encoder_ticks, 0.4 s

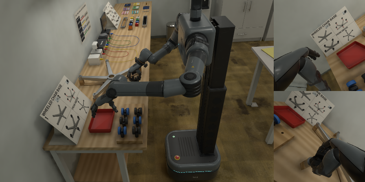R joints 6 39 -48 125 0 -81 62, 448 -119 112, -5 0 -100, 100 -4 -5, 45, tips 17 16 124, 26 78 125, 6 78 125, -14 42 56. L joints 28 83 -31 91 -104 50 -164, 594 379 245, 0 0 -100, -100 0 0, 96, tips 17 13 122, 29 -106 123, 6 -107 125, -18 -107 121. Torso joints 787. Base. Camera 338 1257 1032, 6 -80 -60, -100 -1 -9
2120,2494,1498,3474,2049,1130,2759,45,17,16,124,26,78,125,6,78,125,-14,42,56,2367,2990,1693,3083,859,2614,187,96,17,13,122,29,-106,123,6,-107,125,-18,-107,121,787,0,0,2048

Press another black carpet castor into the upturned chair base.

2122,2499,1488,3458,2045,1149,2770,30,21,52,113,24,59,121,6,58,119,-13,42,57,2368,2989,1693,3081,859,2615,186,96,17,13,122,29,-106,124,6,-107,125,-18,-107,121,787,0,0,2048
